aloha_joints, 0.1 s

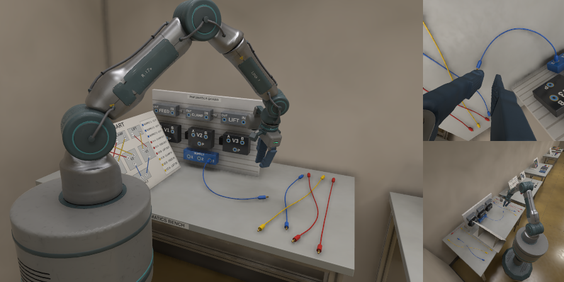R joints 36 41 94 25 44 -12, 562 -299 162, 21 21 -95, 64 71 30, 20. Torso joints 235. Base. Camera -507 -625 593, 85 43 -31, 46 -89 3
[0.632, 0.721, 1.641, 0.434, 0.770, -0.214, 0.23, 0.235, 0.000, 0.000, 0.000]

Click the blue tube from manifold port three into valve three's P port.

[0.674, 0.782, 1.600, 0.468, 0.764, -0.206, 0.23, 0.235, 0.000, 0.000, 0.000]
